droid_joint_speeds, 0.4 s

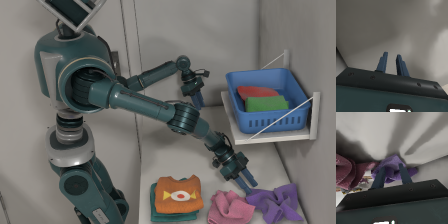R joints 73 33 -122 76 35 -65 -52, 549 -339 791, 44 -52 -73, 76 65 0, 37. L joints 27 11 -11 84 29 -93 -36, 542 179 868, 24 -28 -93, -75 -66 1, 24. Torso joints 466. Base. Camera -25 -1564 1845, 20 85 -48, 96 -27 -8

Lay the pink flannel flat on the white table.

[-0.02, -0.01, 0.00, -0.04, 0.00, 0.02, -0.01, 0.66, 0.00, 0.00, 0.00, 0.00, 0.00, 0.00, 0.00, 0.78, 0.000, 0.000, 0.000, 0.000]
